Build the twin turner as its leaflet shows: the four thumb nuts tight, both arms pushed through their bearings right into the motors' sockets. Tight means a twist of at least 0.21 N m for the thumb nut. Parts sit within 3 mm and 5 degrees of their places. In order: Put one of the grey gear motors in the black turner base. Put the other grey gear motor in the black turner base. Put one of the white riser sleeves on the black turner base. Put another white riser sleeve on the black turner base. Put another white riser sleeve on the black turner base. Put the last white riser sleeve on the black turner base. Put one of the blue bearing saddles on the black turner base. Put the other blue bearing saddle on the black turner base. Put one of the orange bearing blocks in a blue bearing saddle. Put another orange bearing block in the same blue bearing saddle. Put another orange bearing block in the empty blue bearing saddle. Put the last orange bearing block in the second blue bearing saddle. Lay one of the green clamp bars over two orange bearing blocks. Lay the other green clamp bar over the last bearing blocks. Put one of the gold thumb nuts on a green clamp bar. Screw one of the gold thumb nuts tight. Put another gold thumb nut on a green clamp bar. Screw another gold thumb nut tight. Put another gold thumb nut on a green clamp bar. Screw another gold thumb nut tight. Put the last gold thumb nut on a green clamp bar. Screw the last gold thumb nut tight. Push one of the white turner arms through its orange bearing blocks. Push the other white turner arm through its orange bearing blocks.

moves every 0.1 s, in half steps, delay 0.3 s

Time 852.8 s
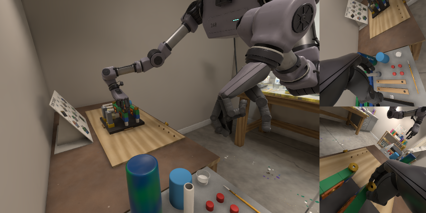C519 R439582479499600501570501429021t515528624i522565625m505563624r489540563l473538556e494508502 L546543327517592466587470461065t515493625i524414625m505413625r489460566l473463560e616526373

R502500499498610501500t504523492r500501497l500501498
R502500499497610502500t504521493i499488496m500491497r500501497l500501498
R502500499497612502500t504519494m500492497l500501498
R502498499498610501500t504518495i499489497m500493498r500501498
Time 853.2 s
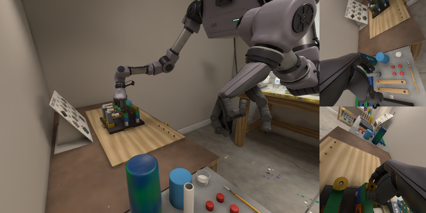C519 R439582479500600502503502400021t514529624i522565625m505564624r489540559l473538554e512519523 L546543328517593466587470461065t515493625i524414625m505413625r489460566l473463560e616526373

R502498499499608503500t504517495i499490497l500501499
R502500499499610503500t503516495r500501499
R502500499501610502500t503515496i499490497m500493498r500501500
R499500498501610502500t503514496
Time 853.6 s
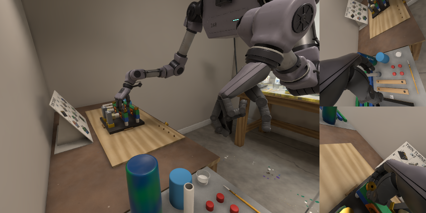C519 R439582479501600501438501422021t514529624i522565625m505564625r488541557l472539552e529526527 L546543328517593466587470461065t515493625i524414625m505413625r489460566l473463560e616526373

R499500498501608502500
R500498500503610501500
R499498498503612501500
R499500498503612501500
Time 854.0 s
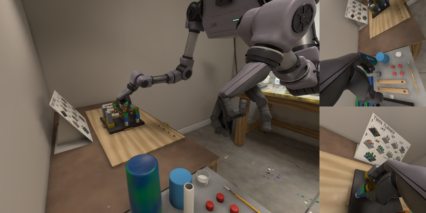C519 R439582479500600499400500499021t515529624i522565625m505564625r488543556l472540551e539532512 L546543328517592466587470461065t515493625i524414625m505413625r489460566l473463560e616526373

R499498498503612501500
R500498500502610499500
R500498500502608499500t502513497i499492498m500496498
R500498500502586499500t501505499i500497499m500498499
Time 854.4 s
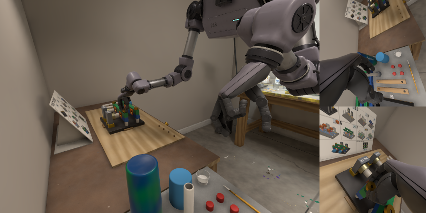C519 R439582479500600499429500570021t515528624i522565625m505563625r488543556l472540551e533530494 L546543328517592466587470461065t515493625i524414625m505413625r489460566l473463560e616526373

R500498500502560499500t500499500i500501500m500501500
R500498500502530499500
R500500500500508500500i500501500m500501500
R500500500500466500500t501500500i500501500m500501500
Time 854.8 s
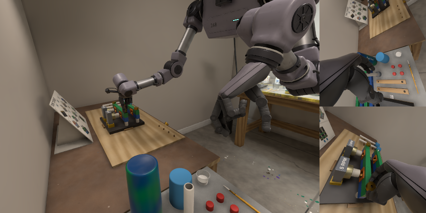C519 R439582479499600500494500600022t515528624i522565625m505564625r488543556l472540551e517522482 L546543328517592466587470461065t515493625i524414625m505413625r489460566l473463560e616526373

R500502500500422500500t500498500i500502500m500502500
R502502499502398499500t500496500i500503500m500503500
R502500499500392500500t500497500m500503500
R500500500500390500500t500499500m500503500r500499502l500499502
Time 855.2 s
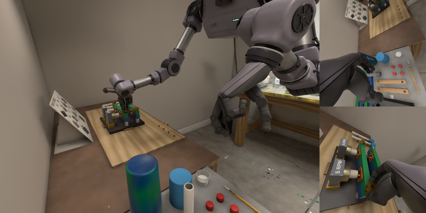C519 R439581479499600500497500600025t515526624i522567625m505566625r488543556l472540551e516521481 L546543328517592466587470461065t515493625i524414625m505413625r489460566l473463560e616526373

R501500502500390500500r500499505l500499504
R501500502500392500500r500499505l501498505
R500498500498392501500r500499505l500499505
R500498500498392501500r500499505l500499504
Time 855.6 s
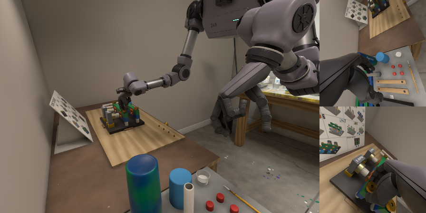C519 R439582479500600500429500571031t515523624i523570625m505569625r488543556l472540551e532530493 L546543328517593466587470461065t515493625i524414625m505413625r489460566l473463560e616526373

R500498500498388501500r500499504
R500500500497390499500r500499503l500500502
R500500500497390499500
R500500500497392499500
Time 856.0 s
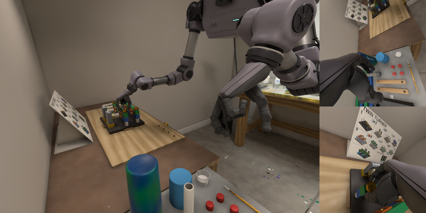C519 R439582479500600502400500500032t515523624i523570625m505570625r489541563l473538558e539532510 L546543328517593466587470461065t515493625i524414625m505413625r489460566l473463560e616526373

R498498501499392498500
R498496501498392497500
R498496501498390497500
R498498501498390497500
